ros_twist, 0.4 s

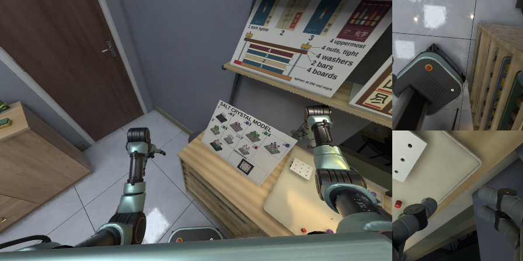R 534 -637 902, -2 -39 -92, 100 -6 0, 43, tips 0 -31 146, 12 29 147, -12 30 147. L 474 213 846, 0 0 -100, 73 -68 0, 126, tips 0 75 145, 12 -74 147, -12 -74 147. Base. Camera 132 -5 1499, 65 -3 -76, -4 -100 0

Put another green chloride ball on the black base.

right_twist: {linear: {x: -0.177, y: -0.166, z: -0.030}, angular: {x: 0.07, y: 0.00, z: 0.38}}
right_gripper: {position: 0.047}
right_thumb: {thumb_x: 0.000, thumb_y: -0.005, thumb_z: 0.000}
right_index: {index_x: 0.000, index_y: 0.006, index_z: 0.000}
right_middle: {middle_x: 0.000, middle_y: 0.003, middle_z: 0.000}
left_twist: {linear: {x: 0.000, y: 0.000, z: 0.000}, angular: {x: 0.00, y: 0.00, z: 0.00}}
left_gripper: {position: 0.126}
left_thumb: {thumb_x: 0.000, thumb_y: 0.000, thumb_z: 0.000}
left_index: {index_x: 0.000, index_y: 0.000, index_z: 0.000}
left_middle: {middle_x: 0.000, middle_y: 0.000, middle_z: 0.000}
cmd_vel: {linear: {x: 0.000, y: 0.000}, angular: {z: 0.000}}
